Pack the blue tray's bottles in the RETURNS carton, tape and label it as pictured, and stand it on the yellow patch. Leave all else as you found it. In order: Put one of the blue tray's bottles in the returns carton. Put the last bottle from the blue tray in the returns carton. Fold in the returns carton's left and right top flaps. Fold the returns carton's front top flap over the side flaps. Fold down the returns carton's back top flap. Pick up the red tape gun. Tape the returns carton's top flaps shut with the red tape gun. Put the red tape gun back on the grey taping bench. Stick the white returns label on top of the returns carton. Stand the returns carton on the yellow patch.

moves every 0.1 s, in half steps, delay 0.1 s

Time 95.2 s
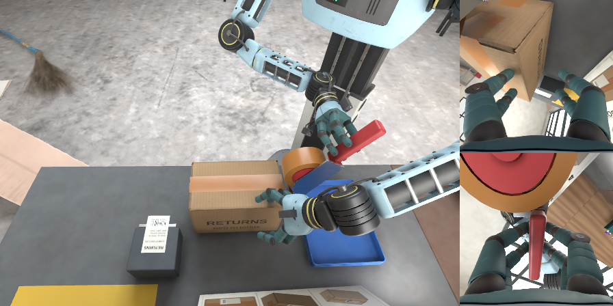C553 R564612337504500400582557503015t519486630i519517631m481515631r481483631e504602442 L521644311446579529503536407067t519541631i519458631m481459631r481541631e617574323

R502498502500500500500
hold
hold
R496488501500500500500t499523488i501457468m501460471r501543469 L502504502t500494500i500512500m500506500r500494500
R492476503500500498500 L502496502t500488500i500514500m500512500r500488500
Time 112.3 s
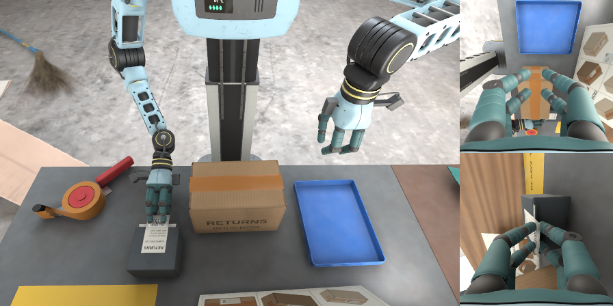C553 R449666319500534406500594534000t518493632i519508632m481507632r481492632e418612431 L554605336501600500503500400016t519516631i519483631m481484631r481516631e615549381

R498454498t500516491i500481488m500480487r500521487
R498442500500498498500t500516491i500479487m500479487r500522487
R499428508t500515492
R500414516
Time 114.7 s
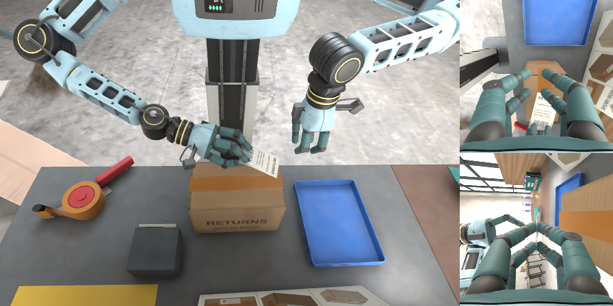C553 R506620340595527482472596500000t518496630i519506630m481505630r481494630e392577386 L542616344501600500503500400016t519516631i519484631m481484631r481516631e611553376

R433506516509470522500 L491506509
hold
R481502503
hold
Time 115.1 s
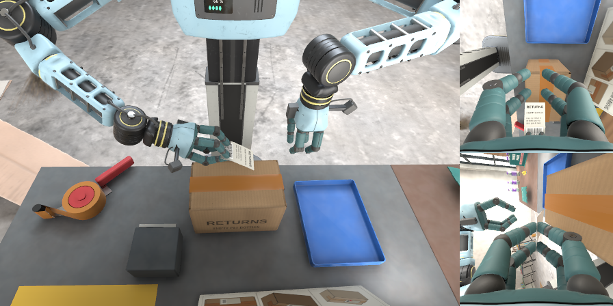C553 R495622344592539502461592499000t518496630i519506630m481505630r481494630e389567384 L540617345501600500503500400016t519516631i519483631m481484631r481516631e610553375

hold
hold
Rt500513493i500478487
R502506502 L493504503
R504520503500500502500e510504489 L480512501
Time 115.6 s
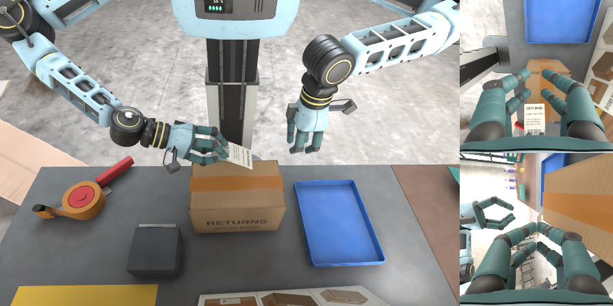C553 R494622344591540503460592498000t518496630i519506630m481505630r481494630e389566384 L540617345501600500503500400016t519516631i519483631m481484631r481516631e610553375

R508538503499500506500 L460524500
R508556503501500508500 L437536499
R506564501500500512500 L423544499
R500562502500502514500 L413548499
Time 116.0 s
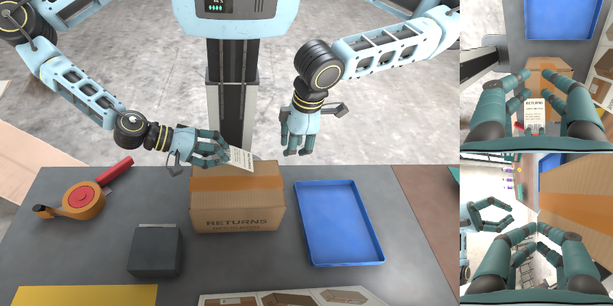C553 R495627344591542504458591498000t518496630i519506630m481505630r481494630e390567382 L536620345501600500503500400016t519516631i519484631m481484631r481516631e606555371

R494552501499502518500 L411550499
R490544503499502520500 L409550499
R490536503497500518500 L415552500
R490530503498500516500 L421554501
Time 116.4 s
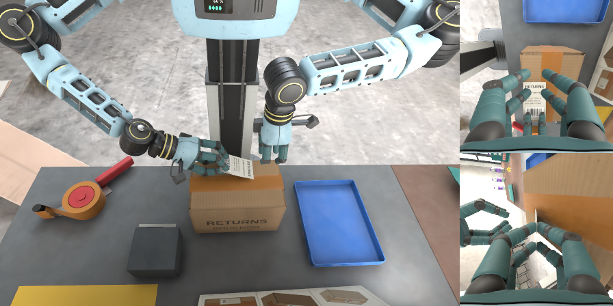C553 R494636344587549503451587499000t518496630i519506630m481505630r481494630e393568379 L522628344501600501503500400016t519516631i519484631m481484631r481516631e594560364

R494522501498500512500 L435554501
L449554501498500500500
L467548501
L481542503
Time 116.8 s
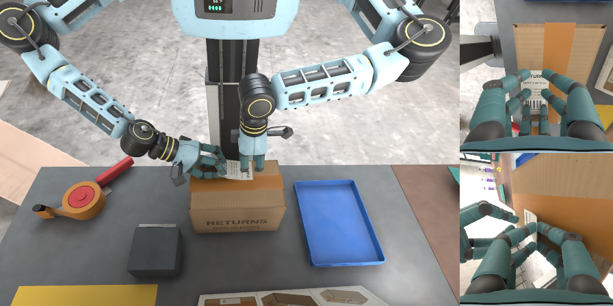C553 R492640344583555503445583498000t518496630i519506630m481505630r481494630e394567378 L511636344501600500503500400016t519516631i519484631m481484631r481516631e583565360

L493532503
L500526502
L502520502
hold
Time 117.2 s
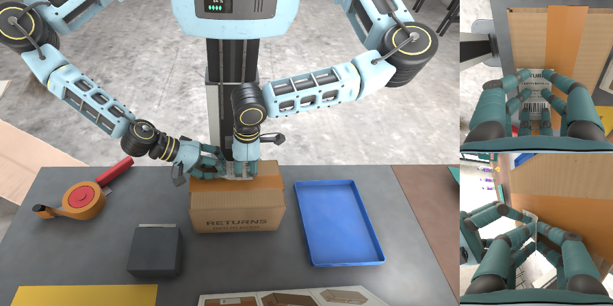C553 R493640344583556502444583498000t518495630i519506630m481505630r481494630e394567377 L508641344501600500503500400016t519516631i519484631m481484631r481516631e580568360

hold
L502516500r500501501
hold
Lt500501500i500501500
hold
Rt500494499i500499500m500499500r500496499
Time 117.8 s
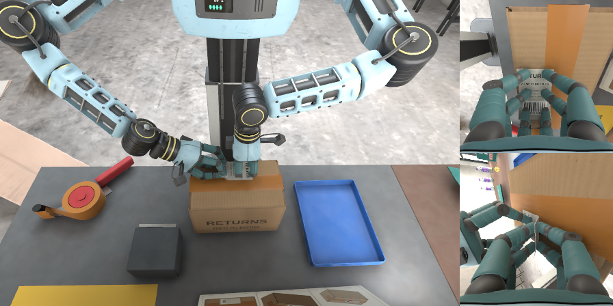C553 R493641344582557502443582498000t518495630i519506630m481506630r481494630e394567377 L508642344500600500503500400016t519516631i519483631m481484631r481516631e580568360

Ri500499500m499500500
Rt500495498i500501500r500496499
Rt500494499i500499499r500496499
Rt500490501r500496499
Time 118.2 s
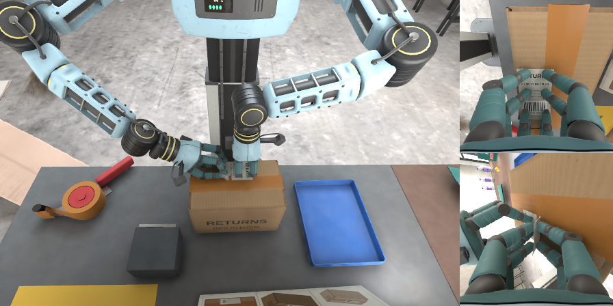C553 R493640344583556502444583498002t518490629i519508631m481507631r481490630e394567377 L508642344501600500503500400016t519516631i519484631m481484631r481516631e580568360

Rt500490502i500499499r500494500
Rr500492502
Ri500499500r500491502 Li500501501m500499502r500502501
Rr500492502
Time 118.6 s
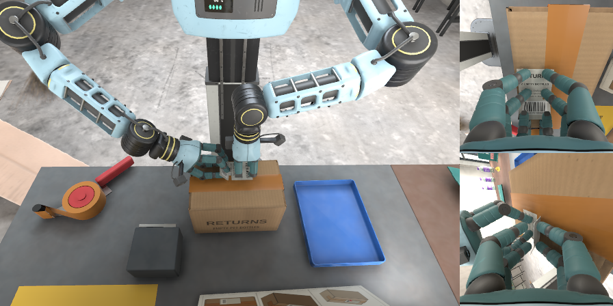C553 R493640344583556503444583498012t518479630i519508631m481506631r481483630e394567377 L508642344501600500503500400016t519516631i519484631m481484631r481516631e580568360

hold
Ri500499500
Rr500499500
Ri500500499 Lr500501501
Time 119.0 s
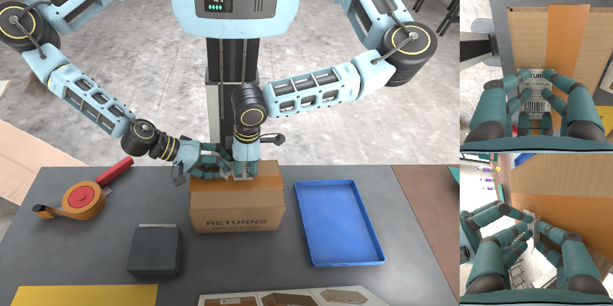C553 R493640344583556502444583498013t518479630i519508631m481506631r481477632e394567377 L508642344501600500503500400016t519516631i519484631m481485631r481516631e580568360

Ri500500499 Lt499500500
Ri500500499
R498500500i500499500
R494500499
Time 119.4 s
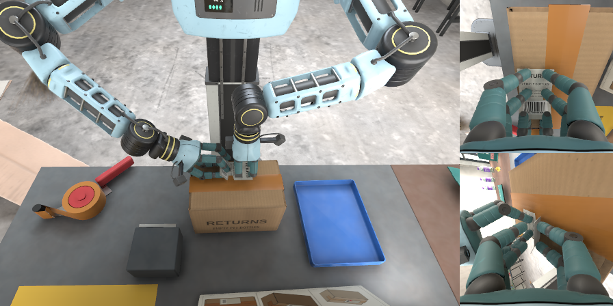C553 R493640344583556503444583498013t518479630i519508631m481506631r481477631e394567377 L508642344501600500503500400016t518516631i519484631m481485631r481516631e580568360

R490500501i500499500 Lm500498501
R486500500i500499500 Lt501500500
R482498499i500499499 Lm500497501
R480498499i500499499
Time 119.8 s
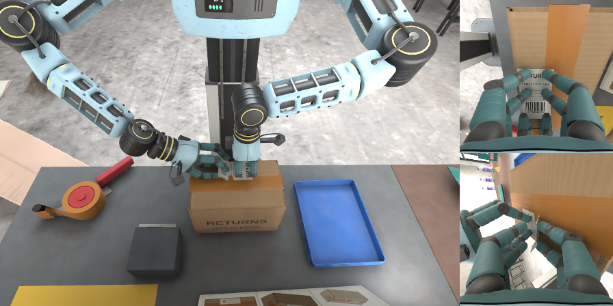C553 R492640344583556503444583498015t518479630i519510632m481506631r481477631e394567378 L508642344501600500503500400016t518516631i519484631m481485631r481516631e580568360

R474498498i500499499
R466494499
R454488499
R450480499t500499500 Li500501500m500497502
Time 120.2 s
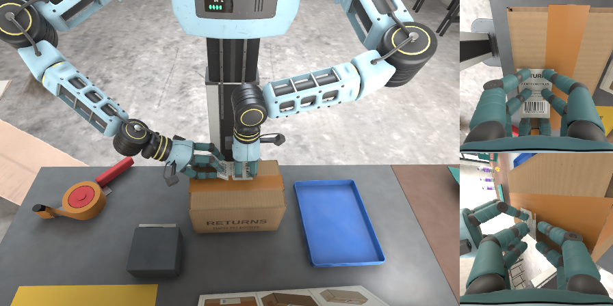C553 R487640344583556503444583498014t518479630i519509632m481506631r481477631e392567380 L508642344501600500503500400016t519516631i519484631m481484631r481516631e580568360

R446478496t500498501
R450478497
R462482498r500499500
Rt500499500
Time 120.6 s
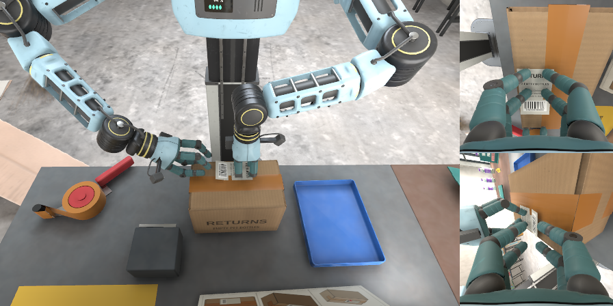C553 R479637343583556502444583498016t518477631i519509632m481506631r481477631e387564385 L508642344501600500503500400016t519516631i519484631m481484631r481516631e580568360

hold
hold
Lm500496502
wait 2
Lr500502502
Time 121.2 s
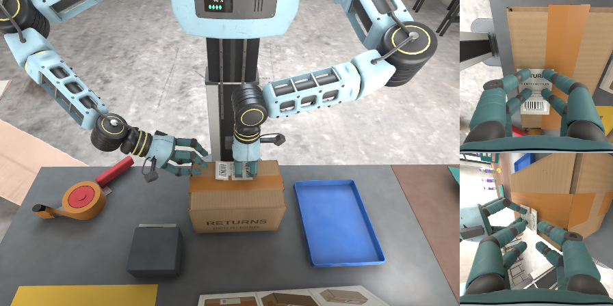C553 R478636343583556502444583498016t518476631i519509632m481506631r481476631e386563386 L508642344501600500503500400016t519516631i519484631m481484631r481516631e580568360

hold
R500502498
hold
Lr500503501
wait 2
R499498494497496504500e503490490 L502510500
R496492485493494507500e504482486 L500504502r500503501
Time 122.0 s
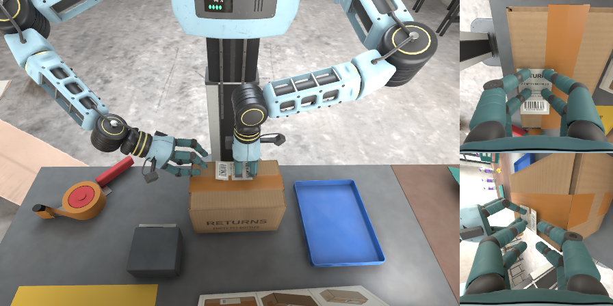C553 R478636343583556502444583498016t518476631i519509632m481506631r481476631e386563386 L508642344500600500503500400016t519516631i519484631m481484631r481516631e580568360

R491486476486488512500 L490500501
R488482470480484515500 L482498501
R489478466475482517500 L478502501i500499500m500496501r500503501
R487476464475480519500 L480508501i500499500
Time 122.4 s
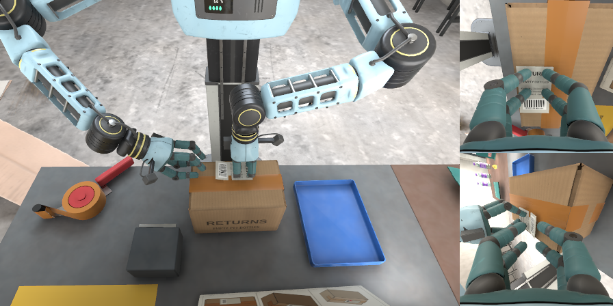C553 R476634339579561503440579489016t518476631i519509632m481506631r481476631e387560384 L507641344501600500503500400015t519516631i519485631m481483632r481517632e579568360

R487476464475480519500 L486504502
R487476464475480519500 L486500502r500501500
R487478464477478519500 L480500501m500498501
R487478466477478519500 L469500502
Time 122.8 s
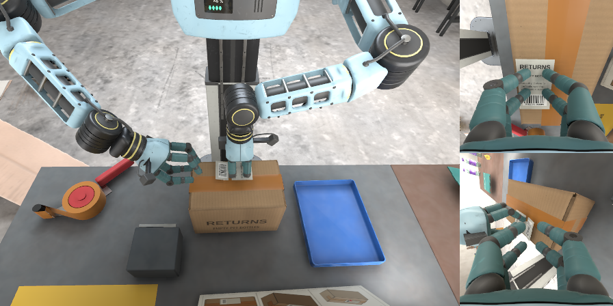C553 R474631334572569503435570472016t518476631i519509632m481506631r481476631e388556381 L504641344501600500503500400016t519516631i519484631m481482632r481518632e577568359

R488480474477476519500 L471504502
R488482484479476519500 L480508501m500499500r500499500
R489484492479476519500 L486504502
R488486496479476519500 L486500502m500499500r500498500
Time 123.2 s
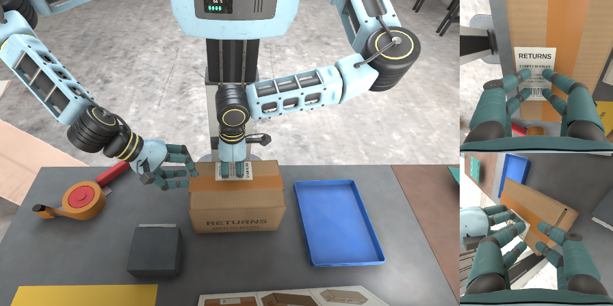C553 R471628329565576503433559455016t518476631i519509632m481506631r481476631e389553379 L500642344501600500503500400016t519516631i519484631m481483631r481517631e573569358

R488488498479476519500 L478498501m500500501r500499500
R488488500481474519500 L469500502r500499500
R488488502481474519500 L473504502
R490488503483472520500 L484506502
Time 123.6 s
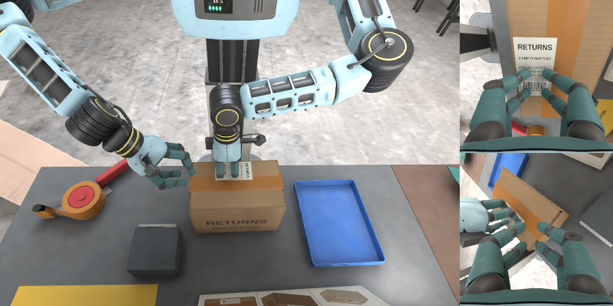C553 R469626329556583502434546441016t518476631i519509632m481506631r481476631e390550378 L496641344501600500503500400016t519516631i519484631m481483632r481516631e569569358

R497488504483472520500 L493494503m500499500
R509492507483468522500e522476477 L506476503m500499500
R529496512480464523500 L533454507
R544498519480460527500 L567436512
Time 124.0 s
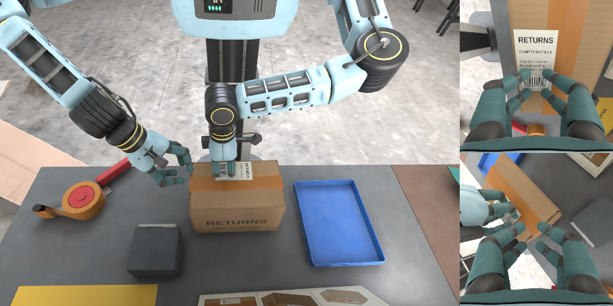C553 R469625329547588502440533427016t518476631i519509632m481506631r481476631e391547377 L495640344502600500503500400016t519516631i519484631m481484631r481516631e568569358

R557500525480456529500 L610428520e607450512
R565502528481454530500 L642426525e635450530
R571506525483454530500 L659428530e652450551
R576508521485452530500 L667428531e653452571
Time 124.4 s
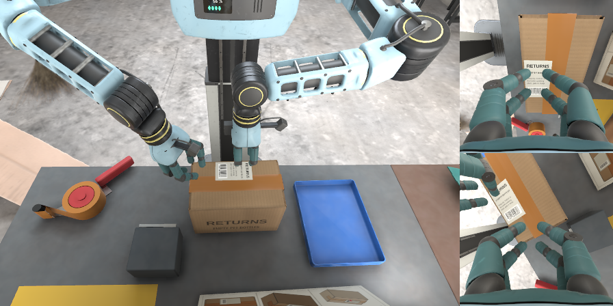C553 R476625332532595502456517412016t518476631i519509632m481506631r481476631e398542370 L511629346501600499503499400016t519516631i519484631m481483631r481516631e582563359

R583512516487452530500 L669428531m500501500
R587516513487450530500 L669428531
R592518509490450529500 L669428533
R592518507492452529500 L665430532
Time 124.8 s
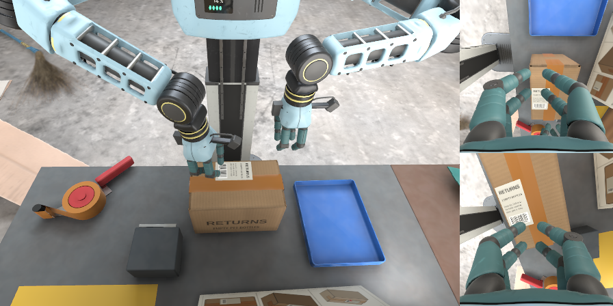C553 R489628334515599502479505402016t518476631i519509632m481506631r481476631e414540360 L537618350500600499503499400016t519516631i519484631m481484631r481516631e606555372

R582516506494458525500 L643438529
R564514505495466519500 L614450525
R540508504 L572468517
R518504503
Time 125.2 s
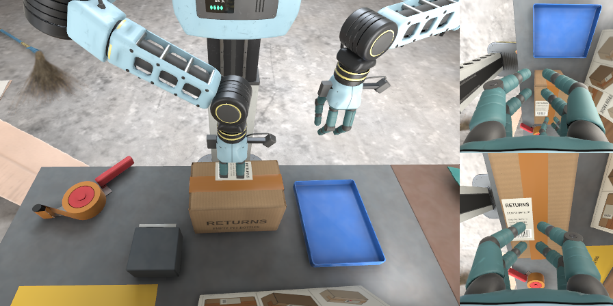C553 R501630335501600501501501400016t518476631i519509632m481506631r481476631e433541354 L559609354500600499504499400016t519516631i519484631m481484631r481516631e622550392

R504500503500496502500
R498500502
R498500502
hold
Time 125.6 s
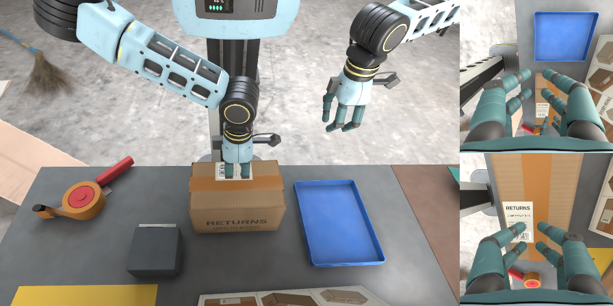C553 R502631335500600501503501400016t518476631i519509632m481506631r481476631e436542354 L561608355501600500503500400016t519516631i519484631m481484631r481516631e625550397

Rt500499500i500501501m500501500
Rt500489502i500514504m500513504r500489502
Rt500468501i500543503m500544505r500465500
Rt500446491i500564494m500563497r500447492
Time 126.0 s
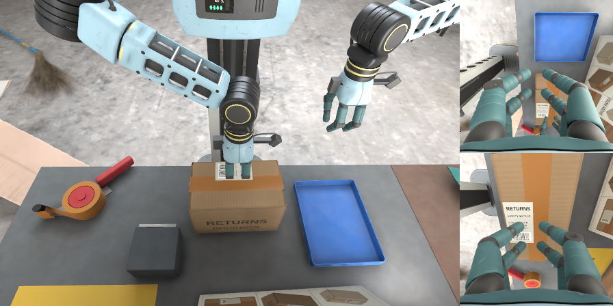C553 R503631335499600501504501400029t518470633i519515634m481512633r481471633e437542354 L562608355501600500503500400016t519516631i519484631m481484631r481516631e625550397

Rt500442480i500571478m500571482r500447485
Rt500463483m500549481r500458480
Rt500481487i500529481m500531482
Rm500516488
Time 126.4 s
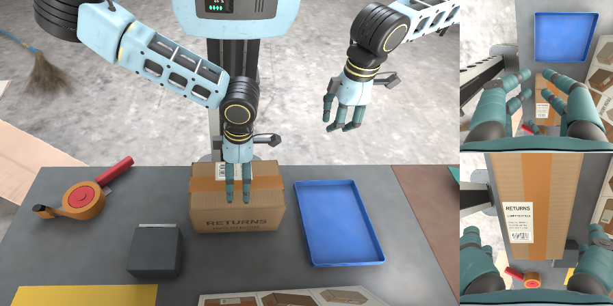C553 R502631335499600501503501400112t518410617i519587619m481583622r481414619e436542354 L562608355501600500503500400016t519516631i519484631m481484631r481516631e625550397

Ri500505496
R498502502r500498498
R500518500
R500536500e514514498
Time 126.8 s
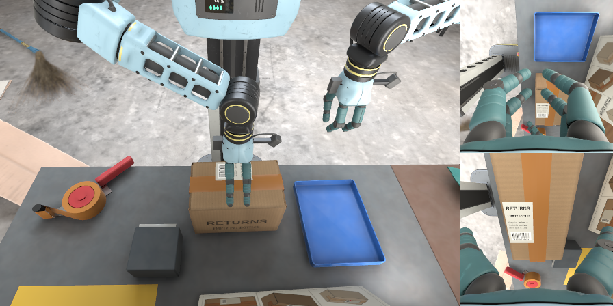C553 R502631335499600501503501400112t518406613i519594613m481594613r481407614e436542354 L562608355501600500503500400016t519516631i519484631m481484631r481516631e625550397

R502558498498498498500e521526497
R502570498e521538497
R500572500
R500566502
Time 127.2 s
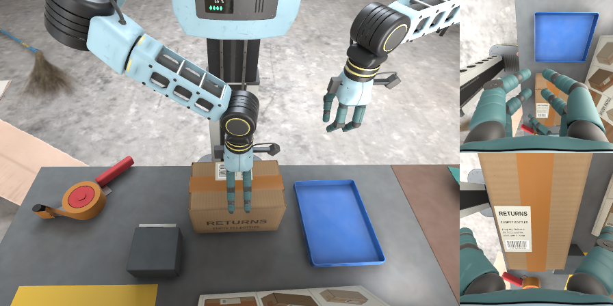C553 R503639334500600500504500400112t518406613i519595613m481594613r481408614e439545353 L562608355501600500503500400016t519516631i519484631m481484631r481516631e625550397

R498554502r500498498
R498540502
R497526504
hold
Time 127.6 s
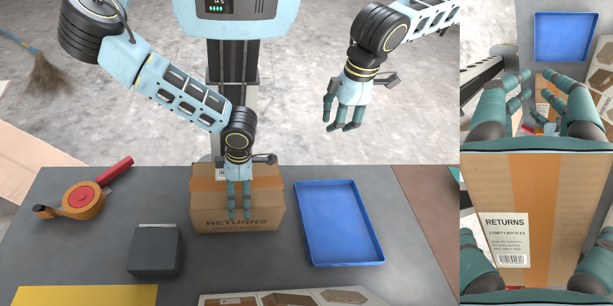C553 R503648334500600500504500400112t518406613i519595613m481594613r481408614e441551353 L562608355501600500503500400016t519516631i519484631m481484631r481516631e625550397

hold
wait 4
R497498504
R495496503
hold
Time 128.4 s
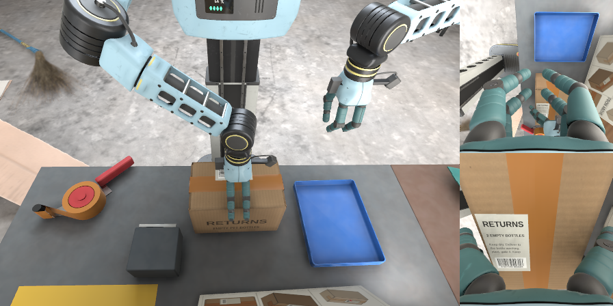C553 R503649334500600500504500400112t518406613i519595613m481594613r481408614e441552353 L562608355501600500503500400016t519516631i519484631m481484631r481516631e625550397

hold
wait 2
Rt500506504i500494504m500495504r500506504
hold
Rt500506504m500495504r500506504
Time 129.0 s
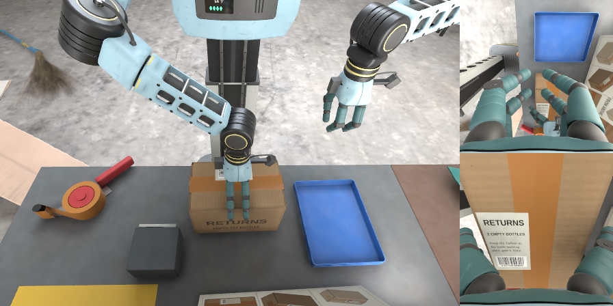C553 R503649334500600500504500400112t518407614i519594614m481594613r481409615e441552353 L562608355501600500503500400016t519516631i519484631m481484631r481516631e625550397

Rt500506503i500494503m500495503r500506503
Rt500506503i500494503m500495503r500506503
Rt500502501i500494503m500495503r500501500
Rt500498499i500501500m500494503r500498499
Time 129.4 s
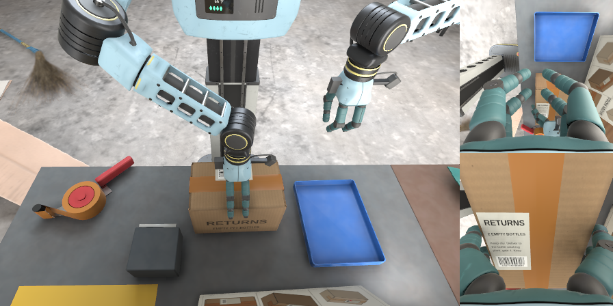C553 R503649335500600500504500400112t518417620i519584620m481587618r481417620e441552353 L562608355501600500503500400016t519516631i519484631m481484631r481516631e625550397

Rm500495503
Rt500501501i500499501m500500501r500501501
Rt500506503i500492504m500497502r500509505
Rt500507504i500491505m500495503r500511506
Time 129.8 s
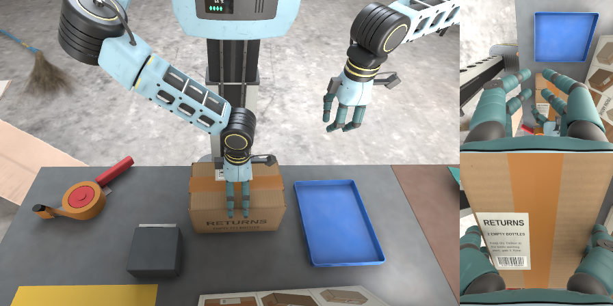C553 R503649334500600500504500400112t518415619i519585620m481584620r481415619e441552353 L562608355501600500503500400016t519516631i519484631m481484631r481516631e625550397

hold
R498496502m500494504r500508505
R500488502
R500472502i500492505
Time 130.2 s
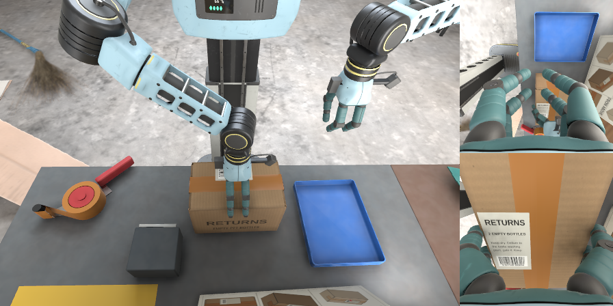C553 R503649335500600500504500400112t518418621i519583620m481584620r481418621e441552353 L562608355501600500503500400016t519516631i519484631m481484631r481516631e625550397

R500452502
R499432508
R499414518
R498402528
